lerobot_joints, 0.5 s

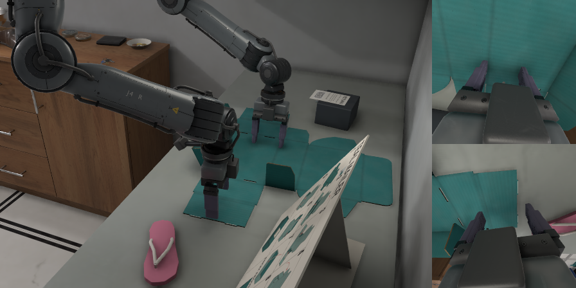R joints 1 26 -27 80 -52 -55 80, 338 -223 44, 0 7 -100, -6 -100 -7, 90. L joints 10 -1 -13 56 -21 -64 -66, 428 107 16, -2 -14 -99, -99 14 0, 70. Torso joints 641. Base. Camera 478 -994 670, -16 84 -52, 98 19 0
{"right_j1.pos": 1.1, "right_j2.pos": 25.8, "right_j3.pos": -27.2, "right_j4.pos": 80.2, "right_j5.pos": -51.7, "right_j6.pos": -55.0, "right_j7.pos": 79.9, "right_grip.pos": 96, "left_j1.pos": 10.3, "left_j2.pos": -1.5, "left_j3.pos": -12.9, "left_j4.pos": 55.8, "left_j5.pos": -20.6, "left_j6.pos": -64.1, "left_j7.pos": -66.4, "left_grip.pos": 74, "t1.pos": 640.5, "forward.pos": 0.0, "left.pos": 0.0, "turn_left.pos": 0.0}

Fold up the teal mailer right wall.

{"right_j1.pos": 3.1, "right_j2.pos": 23.8, "right_j3.pos": -31.3, "right_j4.pos": 73.9, "right_j5.pos": -44.6, "right_j6.pos": -52.7, "right_j7.pos": 75.1, "right_grip.pos": 96, "left_j1.pos": 10.6, "left_j2.pos": -1.4, "left_j3.pos": -12.8, "left_j4.pos": 52.8, "left_j5.pos": -20.4, "left_j6.pos": -63.0, "left_j7.pos": -66.9, "left_grip.pos": 74, "t1.pos": 639.5, "forward.pos": 0.0, "left.pos": 0.0, "turn_left.pos": 0.0}
